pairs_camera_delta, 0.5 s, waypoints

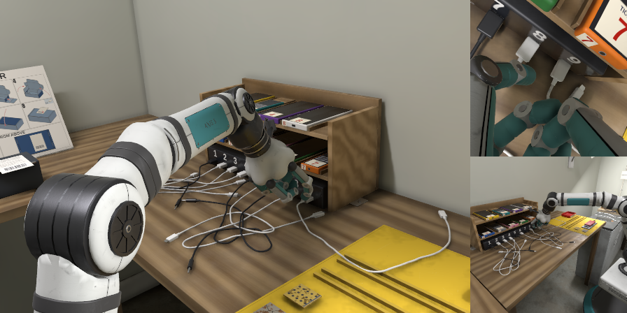R 122 80 975, 51 66 55, 38 40 -83, 33, tips 0 -34 146, -21 7 90, 16 21 147, 13 2 116, 10 -9 115. Base. Camera 459, -7 -94 -34

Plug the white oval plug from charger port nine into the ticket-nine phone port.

position x=+0 y=+1 z=+0 grip=+2 thumb thumb_x=+0 thumb_y=+0 thumb_z=+0 index index_x=+1 index_y=+0 index_z=+3 middle middle_x=+0 middle_y=+0 middle_z=+0 ring ring_x=-3 ring_y=-15 ring_z=-16 little little_x=+6 little_y=+14 little_z=-16 | base forward=+0 left=+0 turn_left=+0.0
